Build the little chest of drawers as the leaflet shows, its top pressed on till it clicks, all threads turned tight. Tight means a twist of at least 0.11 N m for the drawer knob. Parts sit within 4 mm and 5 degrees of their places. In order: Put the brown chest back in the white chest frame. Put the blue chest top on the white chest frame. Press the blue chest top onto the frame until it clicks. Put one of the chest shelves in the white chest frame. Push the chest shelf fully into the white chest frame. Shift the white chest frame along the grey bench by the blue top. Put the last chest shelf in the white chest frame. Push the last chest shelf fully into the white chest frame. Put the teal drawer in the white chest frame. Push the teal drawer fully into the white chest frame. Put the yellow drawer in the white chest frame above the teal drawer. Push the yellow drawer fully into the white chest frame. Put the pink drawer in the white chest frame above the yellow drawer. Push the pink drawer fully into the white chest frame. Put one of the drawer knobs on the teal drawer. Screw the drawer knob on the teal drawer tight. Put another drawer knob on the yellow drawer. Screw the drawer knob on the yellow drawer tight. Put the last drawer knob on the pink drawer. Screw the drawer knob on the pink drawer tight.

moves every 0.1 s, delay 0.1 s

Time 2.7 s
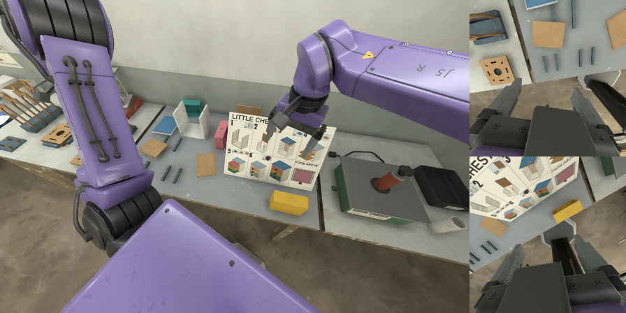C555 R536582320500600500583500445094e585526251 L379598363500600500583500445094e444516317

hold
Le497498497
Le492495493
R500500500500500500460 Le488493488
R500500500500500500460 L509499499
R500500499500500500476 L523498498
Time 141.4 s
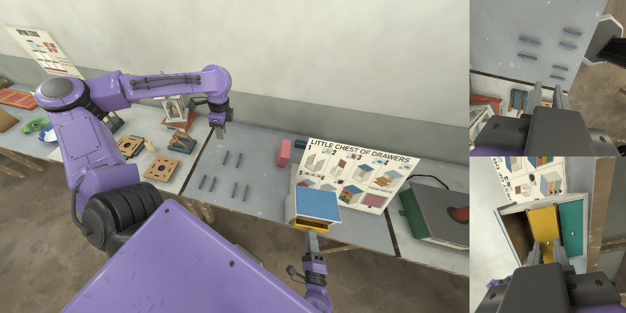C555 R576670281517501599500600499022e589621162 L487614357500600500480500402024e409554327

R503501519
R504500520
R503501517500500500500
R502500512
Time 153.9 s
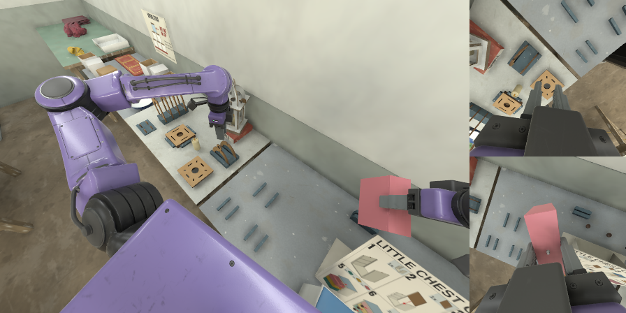C555 R596592282507593537597503476045e622552184 L487614357500600500480500402024e409554326

R500499497 L500499498 B477501455
L501498496 B469502443
B464502434
R500499496 B460502428
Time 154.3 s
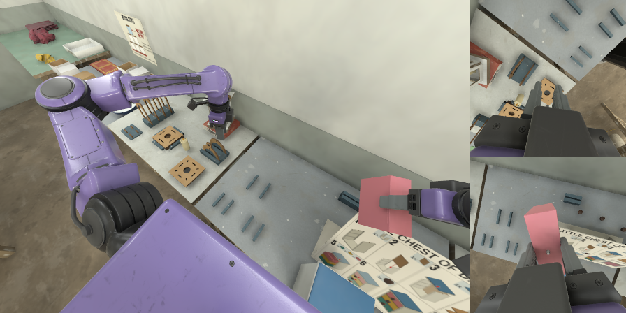C555 R596592282506593537597503476045e624552188 L487614357500600500479500402024e407554326

B458503424
L499500501 B458503422
B460503425
B464502433
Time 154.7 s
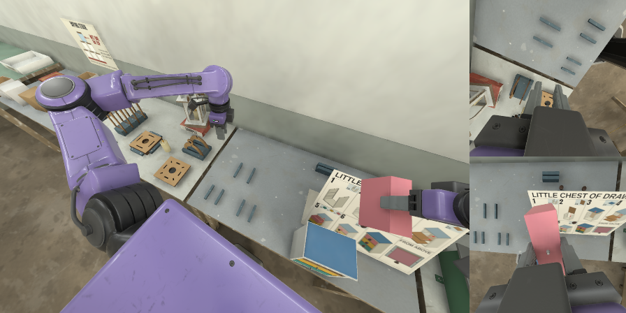C555 R596592282507592538597503476045e624552188 L488614357500600500480500402024e408554326

B469502442
B475501454
R499500503 B483501467
R499500504 L499502502 B491501483
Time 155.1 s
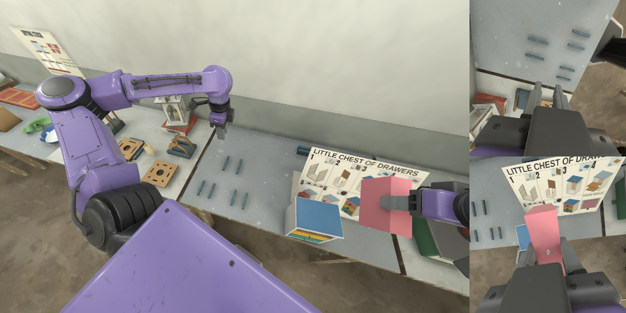C554 R596592282507592538597503476045e623552186 L488614358500600500480500402024e409554328

L499501502
L499502503
L499501502
hold
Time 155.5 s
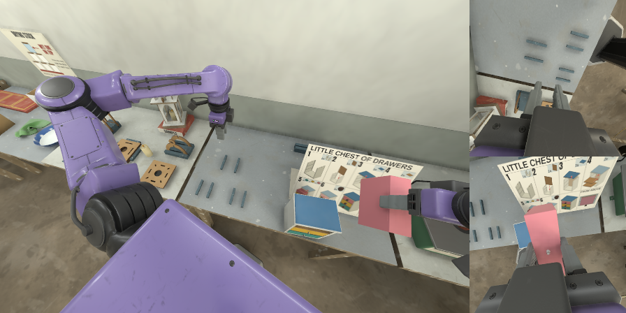C555 R596592282507593537597503476045e622552183 L487614357500600500479500402024e409554326

hold
hold
hold
hold
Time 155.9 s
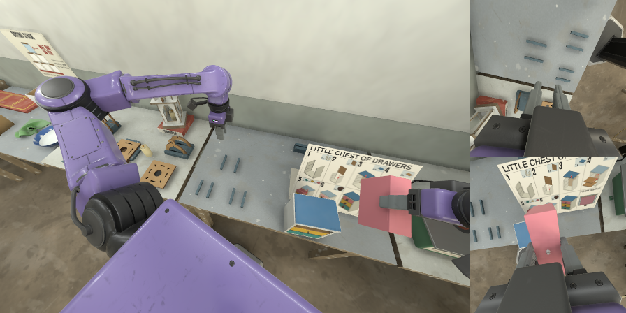C554 R596592282507592538597503476045e622552184 L487614358500600500479500402024e409554327

hold
hold
hold
R506511491496505501500 B500500500
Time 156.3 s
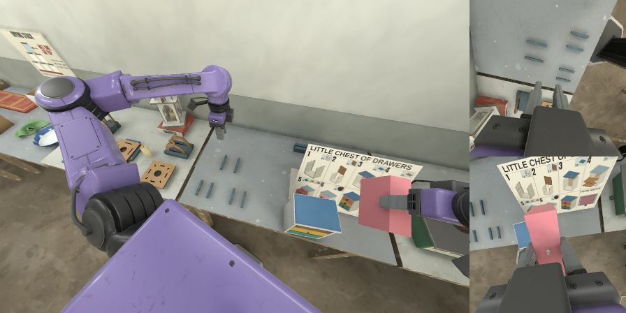C555 R596592282507592537597503476045e622552184 L487614357500600500480500402024e409554327

R513524483492510501500
R522542472487516501500
R529554466485519499500
R534562461484520495500
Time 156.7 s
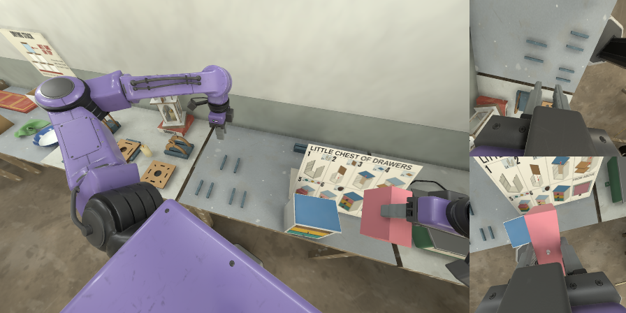C555 R601601277509596528594501465045e623554182 L487614357500600500479500402024e409554327

R537564459484518492500
R537564459485515488500
R537564458486512486500
R536563457487509483500
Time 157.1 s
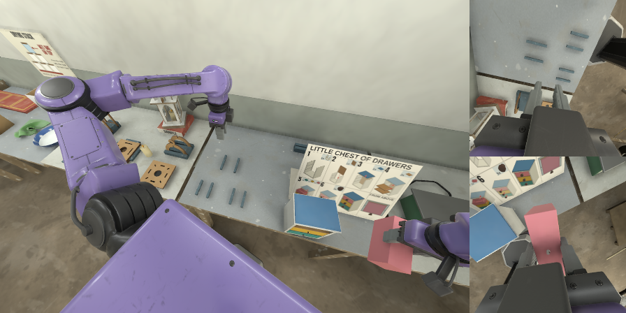C555 R613622264522597508584485448045e623561179 L487614357500600500480500402024e409554327

R536562455488506481500
R535560454489501478500
R533558452491496475500
R529557451492489472500
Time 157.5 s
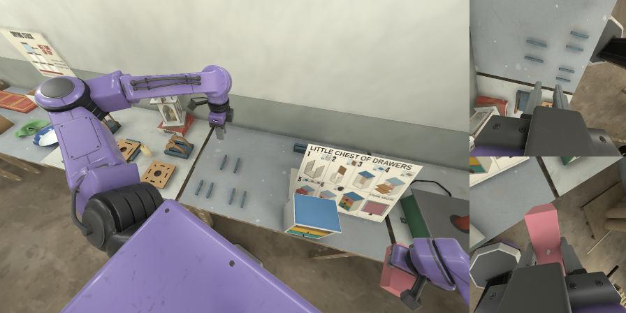C555 R625643249542590493575461447045e622567176 L487614357500600500480500402024e409554327

R522555450493482469500
R509548456495472467500e483528471
R493539464498463467500e486521476
R472526479501456470500e492510488
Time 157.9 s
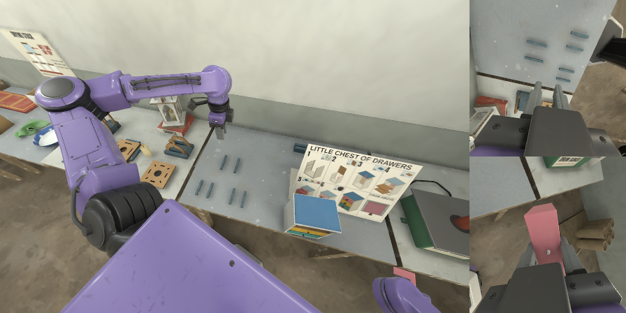C555 R632661234572570500566433466045e619576168 L487614357500600500480500402024e409554327

R453514491503451473500e508500516
R436503505505449477500e521504542
R423496514507449480500e523516553
R415490522509451482500e516529547
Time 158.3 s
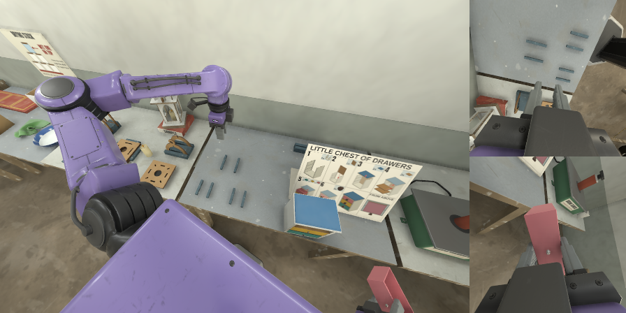C554 R618665230578544545551414496045e620578170 L487614358500600500480500402024e409554327

R412485525510453483500
R413482529511455480500
R416481534513457478500e493536508
R425483541513461475500e486532488
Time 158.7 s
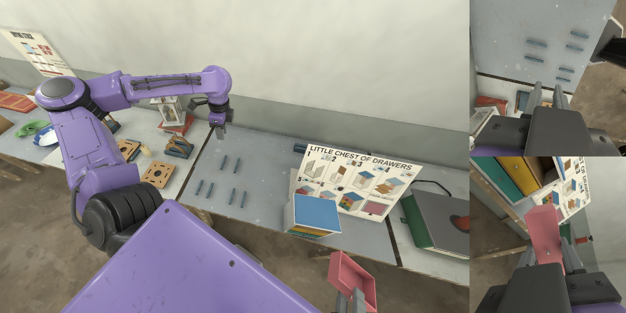C555 R589661238550524583531405509045e623589184 L487614358500600500479500402024e409554327

R438486545513466475500e483525475
R461491541509477480500e488516482
R482495533505486487500e493509493
R496498521
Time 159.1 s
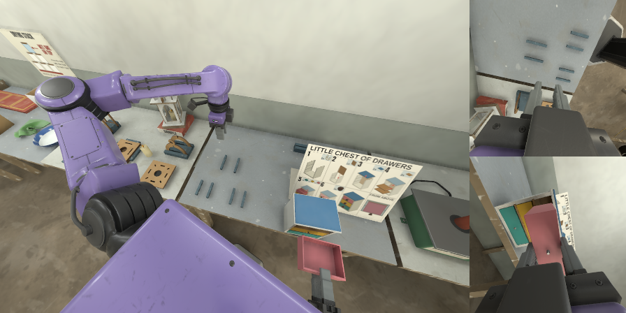C555 R570657252521503598504400502045e618599180 L487614358500600500480500402024e409554327

hold
hold
hold
hold
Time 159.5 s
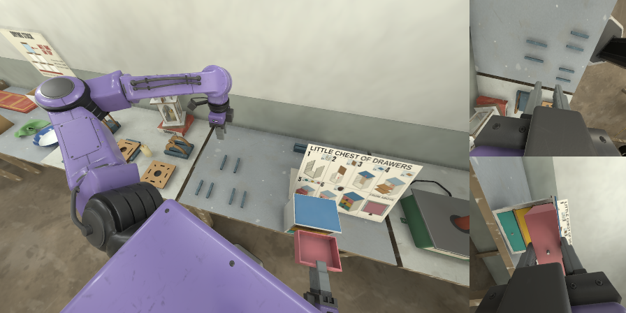C555 R569657256518502598501400501045e618600179 L487614357500600500480500402024e409554327

R502500505501500499500
R503500510
R504500513
R503500513501499500500
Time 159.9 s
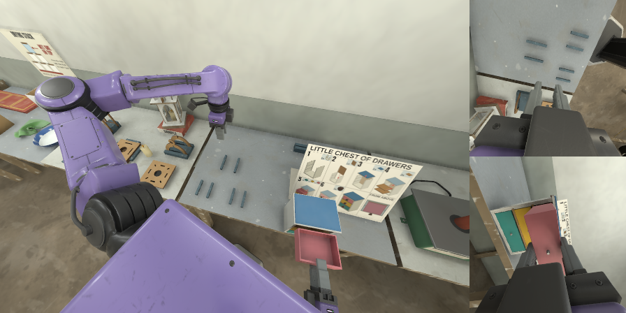C555 R570657258517501598500400501045e618600180 L487614358500600500480500402024e409554327

R502500513
R502500513
R502500510500500500500
hold
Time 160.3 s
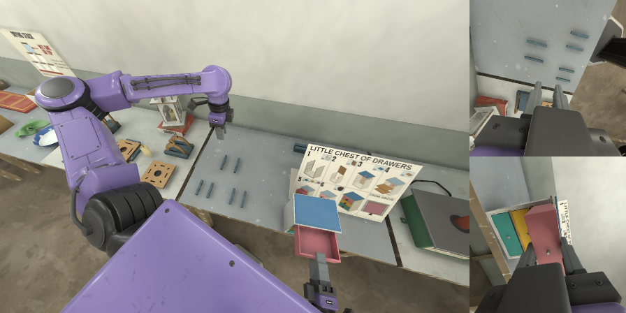C555 R571657262517500599500400500045e619600182 L487614358500600500480500402024e409554327

hold
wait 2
R502499509
R504499519
R505499528
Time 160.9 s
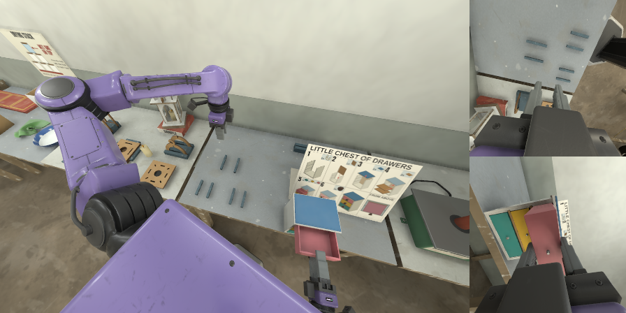C555 R571657263517500599500400500045e619601183 L487614358500600500480500402024e409554327

R506500531
R506500530
R505500528
R504499519
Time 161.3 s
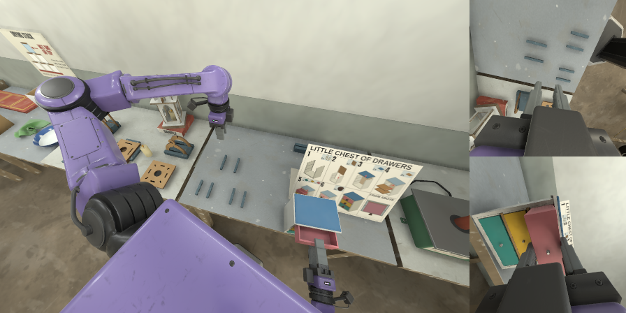C555 R573657273517500599500400500045e620602188 L487614357500600500480500402024e409554327

hold
hold
R500500500
hold
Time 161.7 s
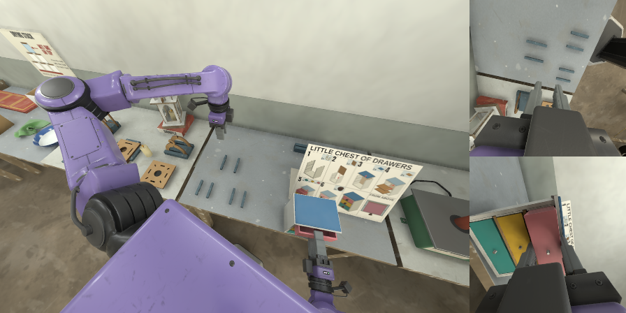C555 R574657277517500599500400500045e620602191 L487614357500600500480500402024e409554327

hold
R500500500500500500513
hold
hold
hold
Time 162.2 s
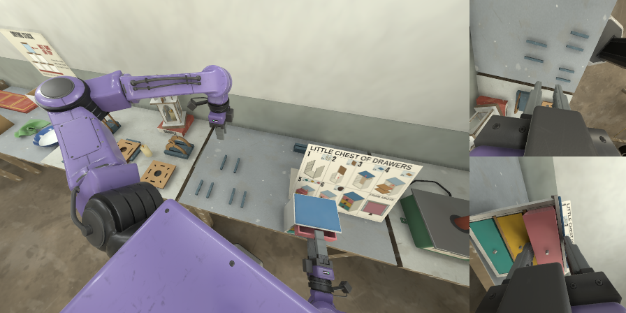C555 R574657278517500599500400500058e620602191 L487614357500600500480500402024e409554327

R499500496
R498500490
R497500484
R497500482
R497499484
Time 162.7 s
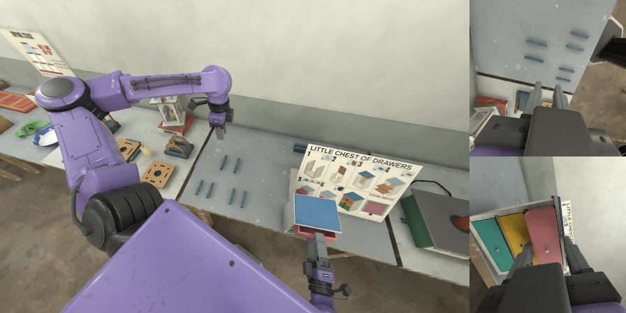C555 R573657275517500599500400500058e620602190 L487614357500600500480500402024e409554327

hold
hold
hold
hold
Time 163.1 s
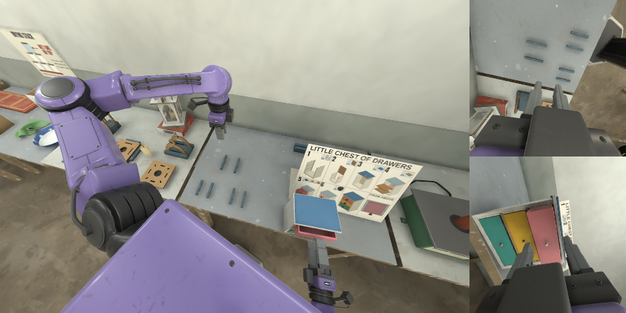C555 R573656271517500599500400500058e620601188 L487614358500600500480500402024e409554327

R500500500500500500464
hold
hold
hold
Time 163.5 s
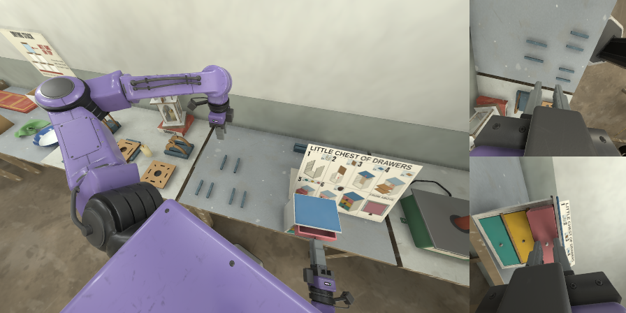C555 R573656271517500599500400500022e620601188 L487614358500600500480500402024e409554327

R500501503500501500500
R501502508500502500500
R502502514
R503501521
R504500523
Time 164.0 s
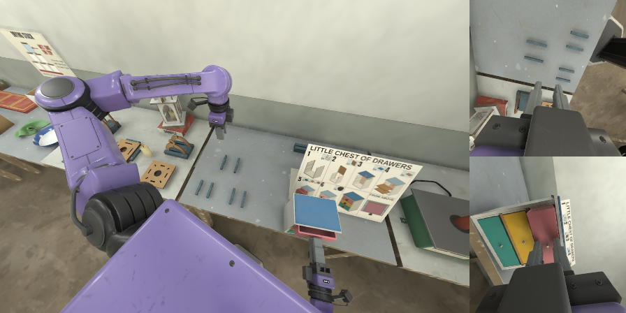C555 R573657273518500598500400500022e620603189 L487614358500600500480500402024e409554327

R504500521
R503500514
hold
hold
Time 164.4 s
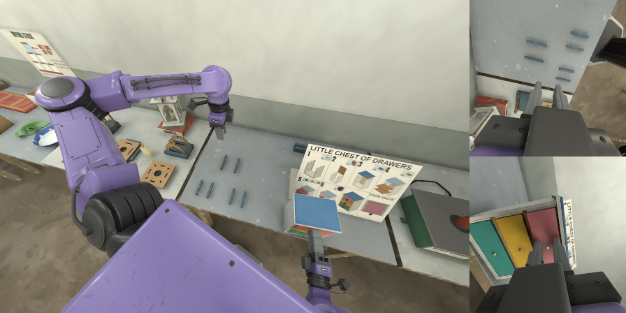C555 R574657280519500598500400500022e620603193 L487614357500600500480500402024e409554327

hold
hold
R497500487
R492498475501499500500
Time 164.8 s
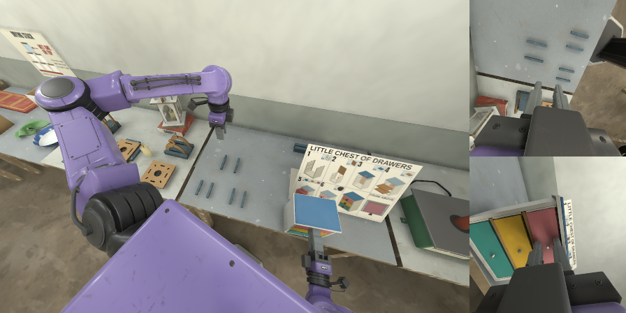C555 R574657281518500598500400500022e620603194 L487614357500600500480500402024e409554327

R477488472502492504500e499493480
R460476478502484509500
R442467489500472515500
R431468494496464519500
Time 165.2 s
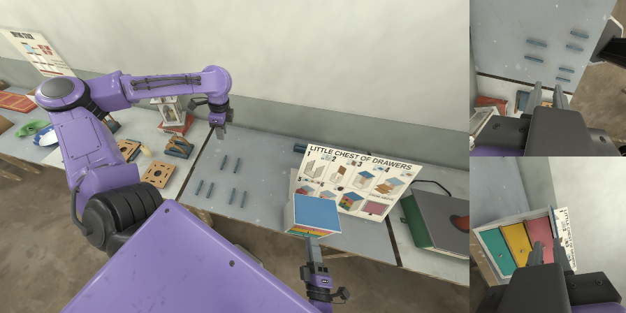C554 R566653273508500600506400499022e620602189 L487614358500600500480500402024e409554327

R433482492486460519500
R443503485476460517500
R467530477464466513500
R491548472457473508500e501468480
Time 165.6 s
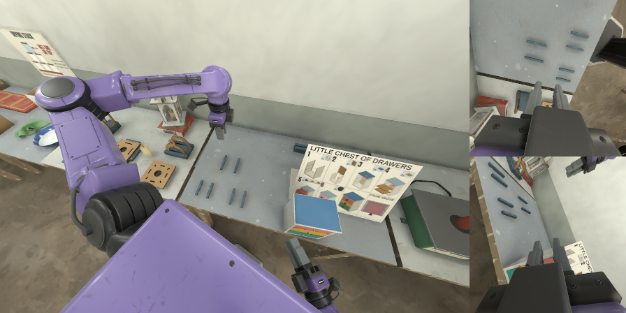C555 R545648269465513593522405522022e623592186 L487614357500600500480500402024e409554327

R514553474457483504500
R527547478462491501500
R534541482466496498500
R534532486471499498500e503480504 Le501500500
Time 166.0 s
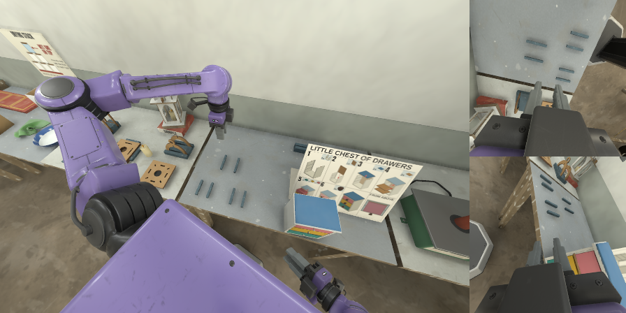C555 R548663261447548570519426565022e623582180 L487614357500600500480500402024e409554327

R534523490476501497500e510473522
R534516493480503497500e512465535 Le500499500
R536514494482504496500
R538512495482504496500
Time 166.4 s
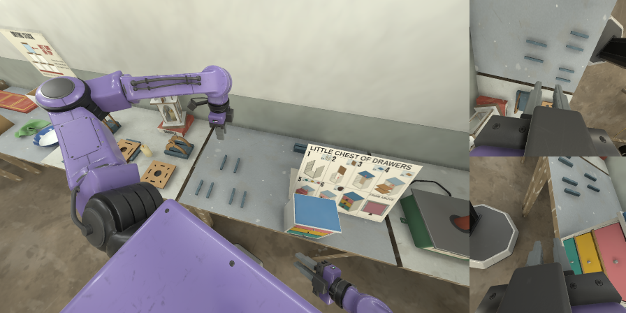C555 R559671258449567555518446582022e625575183 L487614358500600500480500402024e409555327

R549506498479507494500
R563497502475510492500
R572484509475513490500
R573471515478515489500
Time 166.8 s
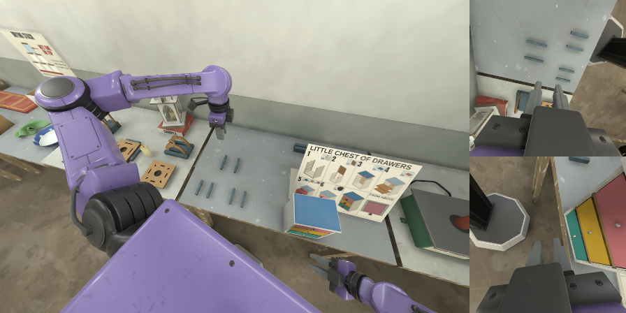C554 R575673257458581540522466591022e627561197 L487614358500600500479500402024e409554327

R565457520484514489500
R557447522489513488500
R547439524494510488500
R539435525497509487500
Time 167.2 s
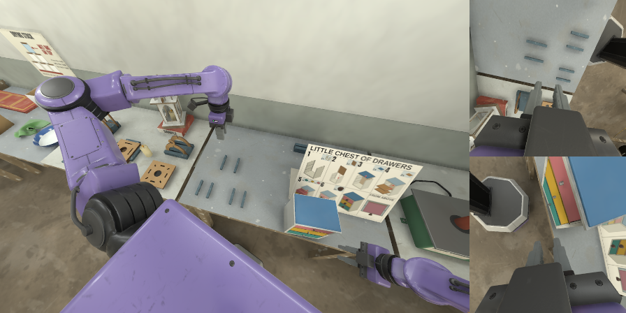C555 R596659263474592530534480592022e619538206 L487614357500600500480500402024e409554327

R532430525500507487500
R525429523502506486500
R517443517503504489500
R509462510502502492500
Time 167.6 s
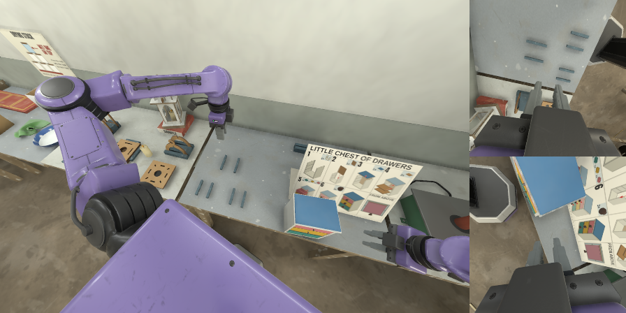C555 R607636271490595531538475589022e605519204 L487614357500600500480500402024e409554327

R504478506
R503485505501500497500
R503487505502500497500
R502487504502500497500
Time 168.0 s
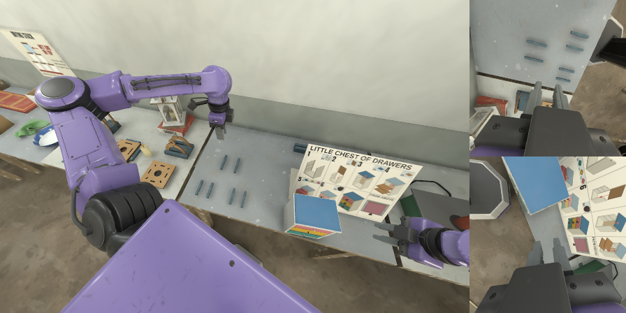C555 R609628274496594533538471588022e598513202 L487614358500600500479500402024e409554327

R501486503501500497500
R501486502501500498500e482489504
R502487502501500498500e474484513
R501488502500500498500e461480525
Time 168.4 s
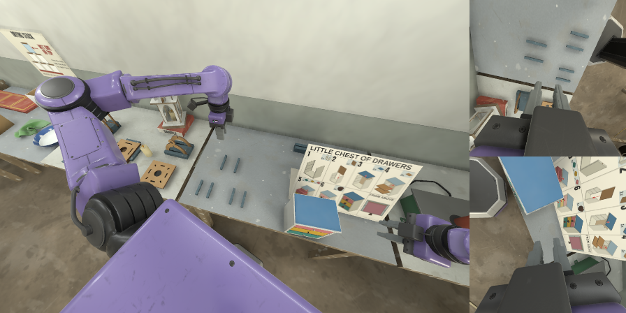C555 R609623275499594534537468587022e594511201 L487614358500600500480500402024e409554327

R502487503501501497500e451479535
R502485503501501497500e439480544
R503483505502501496500e432486549
R504481506503501496500e431494549
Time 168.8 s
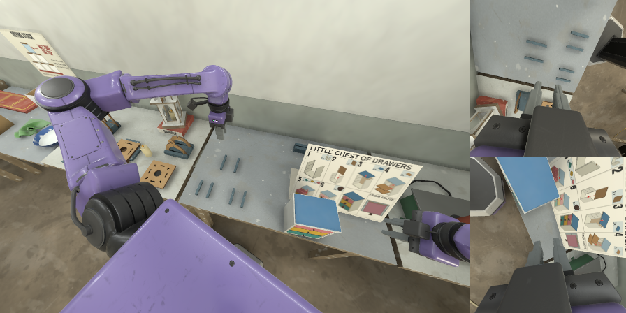C555 R610619275502594535537467587022e579504211 L487614357500600500480500402024e409554327

R504480507503501496500e435501544
R504482507503501497500e447505534
Re467505520
R501495502501500499500
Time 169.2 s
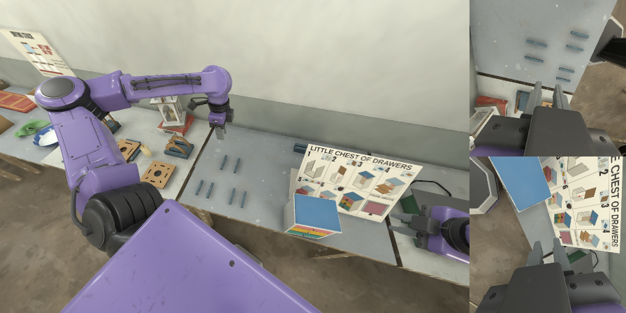C555 R611613277507593537536463586022e558503225 L487614357500600500480500402024e409554327

hold
hold
hold
hold
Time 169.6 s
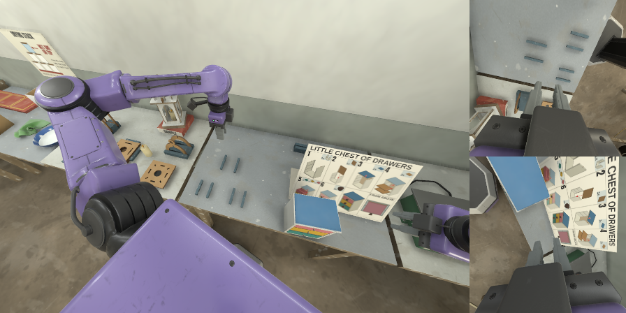C555 R611612277507592537535463586022e554503228 L487614358500600500480500402024e409554327

B506500503
B518500509
B533501517
B546501524
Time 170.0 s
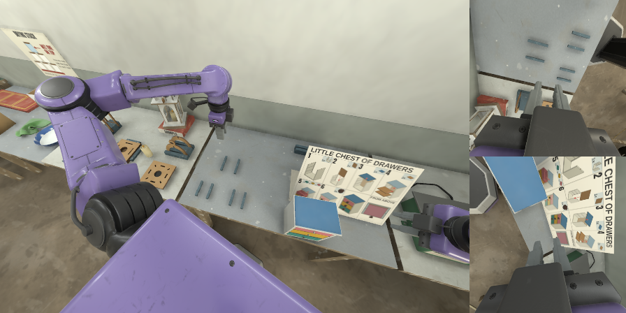C554 R612611278507592538535462585022e554504228 L488613358500600501479501402024e410554328

R503502507 B557501528
L501502504 B563502530
B565502533
B561502532
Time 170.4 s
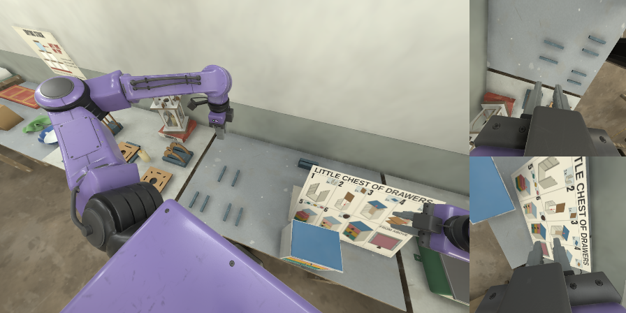C555 R611612277507592537535463586022e551503224 L487614357500600500480500402024e408554325

B554501526
B543501522
B529501514
R499499496 B514500508
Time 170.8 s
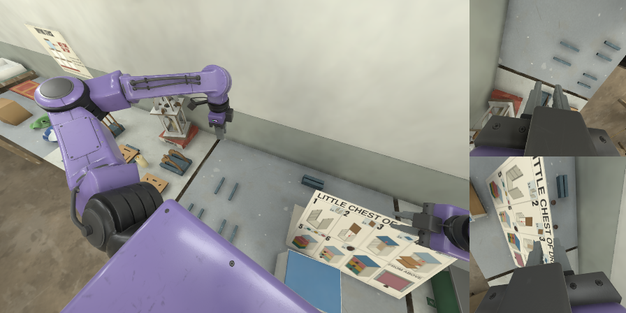C555 R611612277507593537535463586022e552503225 L487614357500600500480500402024e408554325

L498498496
hold
hold
hold
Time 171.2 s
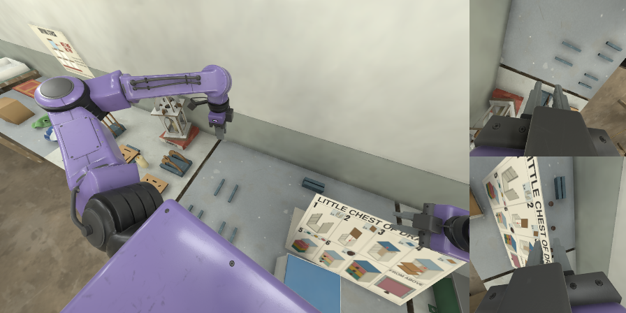C554 R611612278507592538535462586022e554503228 L487614358500600500480500402024e410554327

hold
hold
hold
hold
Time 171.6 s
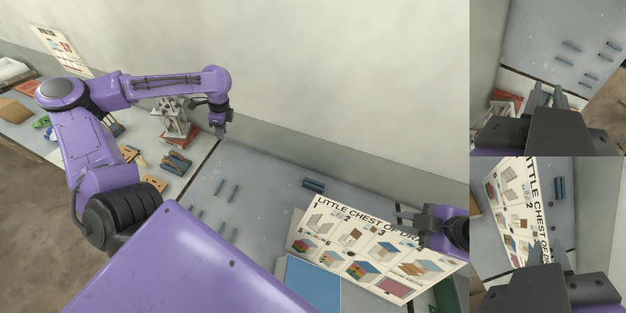C555 R611612277507593537536463586022e554503227 L487614357500600500480500402024e409554326

hold
hold
hold
R508500513497500501522e507504510
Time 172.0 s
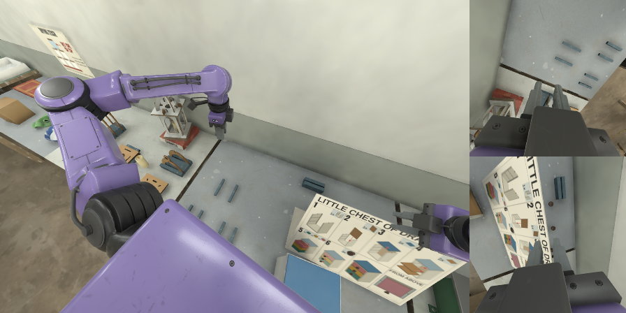C555 R611612277507592537535463586022e554503228 L487614357500600500479500402024e409554327

R516502525494501502500e516508520
R526514539489502503500e529519540
R532531545486502503500e539530552
R533551543484503503500e543543560
